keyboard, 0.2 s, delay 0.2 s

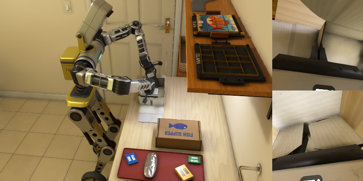R 56 1038 1368, 6 90 43, -99 -1 14, 64. L 118 1028 1550, 42 90 -5, -12 0 -99, 2. Base. Camera 1060, -2 57 82, 100 4 0

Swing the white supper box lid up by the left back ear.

R> d1 f9 L> z15
